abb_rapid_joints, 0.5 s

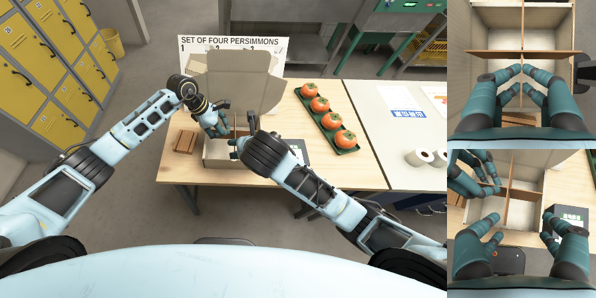R joints 22 21 -53 132 1 -108 137, 413 -65 169, 58 -1 -81, 12 -99 10, 65, tips 19 -41 131, 19 40 131, -19 40 131, -19 -40 131. L joints 45 21 -50 84 -113 80 -137, 509 18 107, 1 -49 -87, -100 0 -1, 0, tips 19 7 130, 19 -6 130, -19 -6 131, -19 7 130. Torso joints 750. Base. Camera 121 3 634, 51 2 -86, 3 -100 0
T_ROB_R: MoveAbsJ [21.9,21.0,-53.4,132.4,0.6,-107.6,137.3], vmax, fine, tool0;
T_ROB_R: g_MoveTo 65.3;
T_ROB_R: Set_thumb [18.6,-41.2,130.8];
T_ROB_R: Set_index [18.6,40.3,131.0];
T_ROB_R: Set_middle [-18.6,40.3,131.1];
T_ROB_R: Set_ring [-18.6,-40.4,131.0];
T_ROB_L: MoveAbsJ [44.9,21.5,-50.1,83.7,-113.2,79.5,-137.2], vmax, fine, tool0;
T_ROB_L: g_MoveTo 0.0;
T_ROB_L: Set_thumb [18.6,6.9,129.8];
T_ROB_L: Set_index [18.6,-6.3,130.2];
T_ROB_L: Set_middle [-18.6,-6.4,130.9];
T_ROB_L: Set_ring [-18.6,6.7,130.4];
Set_torso [750.3];
Set_base [0.0,0.0,0.0];

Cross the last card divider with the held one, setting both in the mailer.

T_ROB_R: MoveAbsJ [18.7,44.1,-33.3,131.5,32.6,-92.2,109.1], vmax, fine, tool0;
T_ROB_R: g_MoveTo 69.4;
T_ROB_R: Set_thumb [18.6,-42.6,130.7];
T_ROB_R: Set_index [18.6,43.0,130.8];
T_ROB_R: Set_middle [-18.6,43.0,130.9];
T_ROB_R: Set_ring [-18.6,-43.1,130.9];
T_ROB_L: MoveAbsJ [40.7,21.4,-52.0,81.0,-115.6,73.9,-140.2], vmax, fine, tool0;
T_ROB_L: g_MoveTo 0.4;
T_ROB_L: Set_thumb [18.6,-5.2,123.8];
T_ROB_L: Set_index [18.6,13.6,118.3];
T_ROB_L: Set_middle [-18.6,16.8,117.2];
T_ROB_L: Set_ring [-18.6,-15.6,117.0];
Set_base [0.1,-0.1,0.0];
